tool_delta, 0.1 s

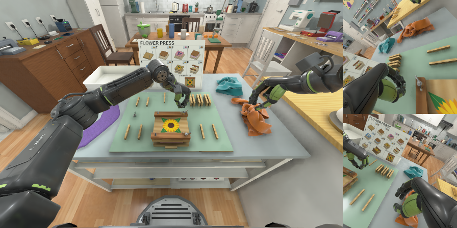R 309 276 315, -26 97 -1, -1 0 100, 16, tips 15 31 124, 24 62 126, 6 62 125, -10 40 66, -22 39 59. L 50 382 432, 0 100 0, -86 0 -51, 6, tips 15 -35 124, 25 -55 126, 7 -57 126, -9 -40 61, -21 -40 56. Base. Head 0 46. Camera 1257, 0 72 70, 100 0 0

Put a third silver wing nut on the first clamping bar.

R500500500t501501500i500501499m500500500r500500500l500500500 L500508452500500492494t501494499i499504499m500503499r499499498l500500499 B500500500 E500500
